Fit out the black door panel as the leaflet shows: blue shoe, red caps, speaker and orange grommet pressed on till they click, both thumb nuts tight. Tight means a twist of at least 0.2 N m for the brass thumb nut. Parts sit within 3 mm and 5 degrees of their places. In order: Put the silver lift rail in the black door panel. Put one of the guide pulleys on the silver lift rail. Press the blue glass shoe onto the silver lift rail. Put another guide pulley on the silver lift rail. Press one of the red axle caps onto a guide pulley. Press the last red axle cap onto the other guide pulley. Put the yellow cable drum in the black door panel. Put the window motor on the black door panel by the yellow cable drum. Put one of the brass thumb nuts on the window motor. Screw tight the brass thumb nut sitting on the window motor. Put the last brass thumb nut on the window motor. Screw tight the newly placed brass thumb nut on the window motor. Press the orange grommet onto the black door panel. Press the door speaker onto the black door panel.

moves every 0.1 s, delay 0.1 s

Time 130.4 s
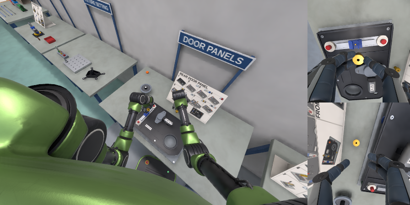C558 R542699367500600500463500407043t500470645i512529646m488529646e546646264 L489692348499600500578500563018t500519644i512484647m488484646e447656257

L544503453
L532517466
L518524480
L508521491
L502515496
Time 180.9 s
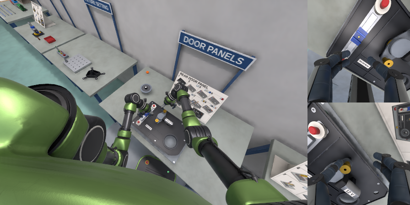C558 R530705363501600500595500532073t500453645i512543647m488542647e549633283 L479700341500600500599500489040t500529646i512472647m488471647e448656258

R525499472t500504501
R505500462
R485500465
R470500483
R466500502t500495500
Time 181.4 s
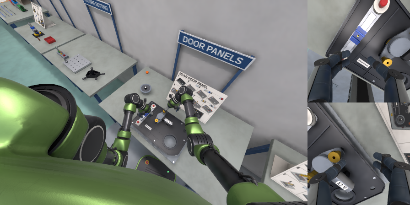C558 R528705355500600500595500532067t500459646i512543647m488542647e549641274 L479699342500600500599500489040t500529646i512472647m488471647e447656260

R473500510t500495499
Rt500496499
hold
Rt500499500
R501499497t500501500
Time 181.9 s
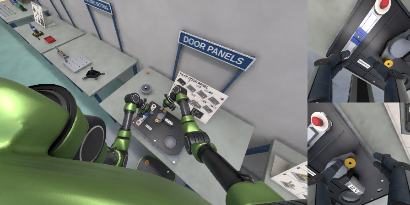C558 R523705356501600500595500532071t500454645i512543647m488542647e547638276 L479699341500600500599500489040t500529646i512472647m488471647e448656258

hold
R503499505t500502500
R506499519t500501500
R515499525
R527499520
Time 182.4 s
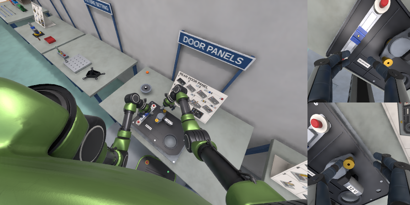C558 R525705361500600500595500532072t500453645i512543647m488542647e547635282 L479699342500600500599500489040t500529646i512472647m488471647e448656259

R533499502t500503500
R531499481t500505500
R516500467
R495501460t500502500
R477499473
